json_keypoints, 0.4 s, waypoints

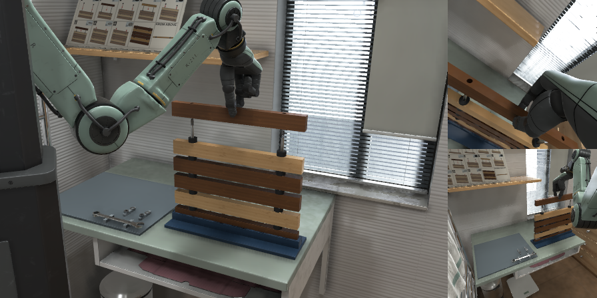R 248 -552 1096, -1 0 -100, 67 -74 -1, 6, tips 20 37 149, 22 71 150, 9 54 76, -13 52 68. Base. Camera -745 -151 1342, 89 -33 -31, -34 -94 1
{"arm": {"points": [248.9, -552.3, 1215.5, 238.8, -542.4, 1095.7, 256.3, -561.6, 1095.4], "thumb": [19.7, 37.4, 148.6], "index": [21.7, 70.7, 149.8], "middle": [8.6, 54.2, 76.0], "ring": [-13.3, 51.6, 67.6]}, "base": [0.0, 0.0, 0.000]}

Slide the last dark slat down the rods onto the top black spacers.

{"arm": {"points": [248.7, -550.9, 1206.2, 241.2, -544.1, 1086.3, 254.5, -558.9, 1086.2], "thumb": [21.4, 53.9, 143.8], "index": [24.2, 54.8, 144.3], "middle": [8.6, 54.3, 76.1], "ring": [-13.3, 51.7, 67.6]}, "base": [0.0, 0.1, -0.001]}
